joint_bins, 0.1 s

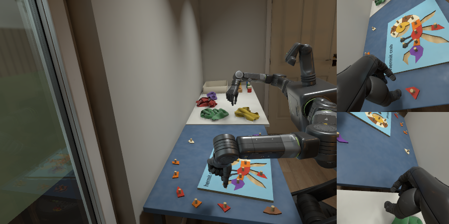R joints 117 89 -96 98 122 -78 -54, 419 -420 154, 0 0 -100, 46 89 0, 12, tips 15 28 124, 15 66 126, 6 43 74, -10 40 66, -22 40 59. L joints 112 73 -100 59 129 -92 -88, 472 522 129, 0 0 -100, -26 97 0, 11, tips 15 -28 125, 15 -65 125, 7 -43 75, -10 -40 66, -21 -39 60. Torso joints 176. Base. Camera 441 1207 639, 29 -91 -30, -96 -27 -11

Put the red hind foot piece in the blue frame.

128 128 128 128 128 128 128 31 128 128 128 128 128 128 128 128 128 128 128 128 128 128 128 127 129 128 130 128 131 131 32 128 128 128 128 128 128 128 128 128 128 128 128 128 128 128 128 128 128 128
